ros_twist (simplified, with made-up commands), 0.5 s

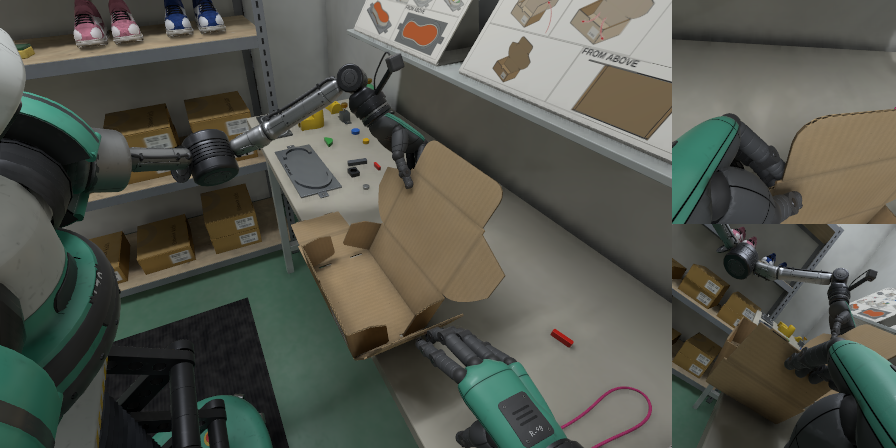R 491 -224 929, -2 58 -81, 0 81 58, 96, tips 15 -12 123, 21 106 124, 4 106 125, -13 107 122, -28 102 104. L 633 94 1008, -26 -73 -63, -93 2 36, 0, tips 16 -38 124, 21 -51 126, 4 -52 124, -12 -50 122, -28 -49 109. Base. Camera 305 -367 1371, 27 72 -64, 92 -38 -4

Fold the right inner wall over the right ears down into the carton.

right_twist: {linear: {x: 0.000, y: 0.000, z: 0.000}, angular: {x: 0.00, y: 0.00, z: 0.00}}
right_gripper: {position: 0.096}
right_thumb: {thumb_x: 0.000, thumb_y: 0.000, thumb_z: 0.000}
right_index: {index_x: 0.000, index_y: 0.000, index_z: 0.000}
right_middle: {middle_x: 0.000, middle_y: 0.000, middle_z: 0.000}
right_ring: {ring_x: 0.000, ring_y: 0.000, ring_z: 0.000}
right_little: {little_x: 0.000, little_y: 0.000, little_z: 0.000}
left_twist: {linear: {x: -0.059, y: 0.000, z: 0.016}, angular: {x: -0.01, y: -0.35, z: 0.01}}
left_gripper: {position: 0.000}
left_thumb: {thumb_x: -0.001, thumb_y: 0.002, thumb_z: 0.001}
left_index: {index_x: 0.000, index_y: 0.003, index_z: -0.002}
left_middle: {middle_x: 0.000, middle_y: 0.000, middle_z: 0.000}
left_ring: {ring_x: 0.000, ring_y: 0.000, ring_z: 0.000}
left_little: {little_x: 0.000, little_y: 0.000, little_z: 0.000}
cmd_vel: {linear: {x: 0.000, y: 0.000}, angular: {z: 0.000}}
